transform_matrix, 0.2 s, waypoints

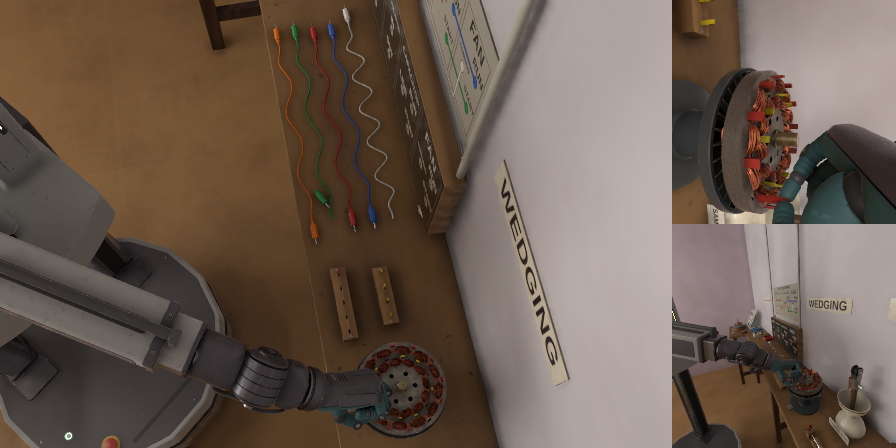R 678 234 152, 69 -18 -70, 31 95 6, 0, tips 17 40 103, 20 54 102, 7 33 77, -8 29 70, -17 31 61. Base. Camera 694 116 1342, -22 27 -94, 77 64 0
matrix: -0.653 0.313 0.690 0.678 0.261 0.948 -0.184 0.234 -0.711 0.060 -0.700 0.152; gripper: 0.000; thumb: 0.017 0.040 0.103; index: 0.020 0.054 0.102; middle: 0.007 0.033 0.077; ring: -0.008 0.029 0.070; little: -0.017 0.031 0.061
base: 0.000 0.000 0.000

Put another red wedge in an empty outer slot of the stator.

matrix: -0.653 0.313 0.689 0.677 0.260 0.948 -0.184 0.234 -0.711 0.059 -0.701 0.149; thumb: 0.018 0.041 0.102; index: 0.021 0.051 0.101; ring: -0.008 0.029 0.068; little: -0.016 0.031 0.062
